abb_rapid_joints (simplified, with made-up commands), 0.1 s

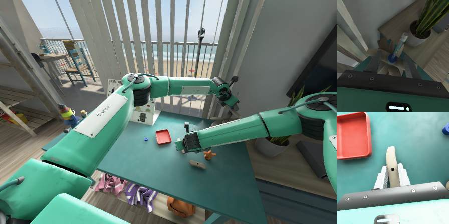R joints 101 8 -126 104 -130 43 87, 588 76 18, 44 31 -84, 57 -82 0, 24. L joints 100 3 -103 63 -82 38 9, 792 -171 221, 43 -57 -70, -80 -60 1, 52. Torso joints 553. Base. Head 17 36. Camera 166 25 599, 76 24 -61, 29 -96 -1
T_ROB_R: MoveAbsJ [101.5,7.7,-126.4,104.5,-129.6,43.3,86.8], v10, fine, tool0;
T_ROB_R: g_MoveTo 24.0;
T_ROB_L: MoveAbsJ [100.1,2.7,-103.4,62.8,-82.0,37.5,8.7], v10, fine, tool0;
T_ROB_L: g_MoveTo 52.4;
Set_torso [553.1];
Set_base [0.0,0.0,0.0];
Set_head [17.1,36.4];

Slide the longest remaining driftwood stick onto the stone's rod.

T_ROB_R: MoveAbsJ [101.5,7.6,-126.5,104.4,-129.4,43.3,86.6], v10, fine, tool0;
T_ROB_R: g_MoveTo 0.0;
T_ROB_L: MoveAbsJ [100.3,2.9,-103.4,63.2,-82.1,37.5,9.0], v20, fine, tool0;
Set_base [0.0,0.1,0.0];
